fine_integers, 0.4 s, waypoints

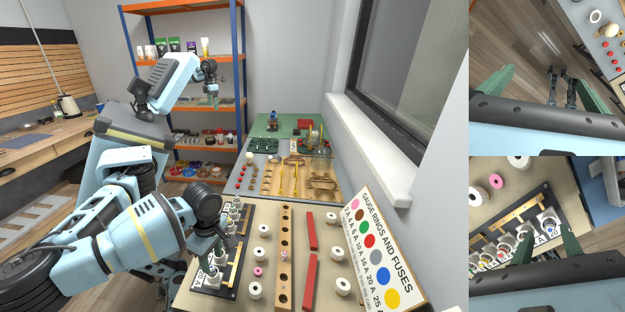R 219 -493 945, 0 -1 -100, -79 -61 1, 46. L 478 282 1157, 0 0 -100, 0 -100 0, 110. Base. Camera 164 -874 1461, 30 83 -47, 93 -37 -6
21947,-49328,94495,28097,-13826,36,4636,47819,28209,115702,31411,25,4,11000,0,0,0

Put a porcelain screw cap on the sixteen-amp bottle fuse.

35468,-43641,94801,28120,-13830,31,4636,47857,28201,115685,31410,26,-1,11000,-7,-1,0
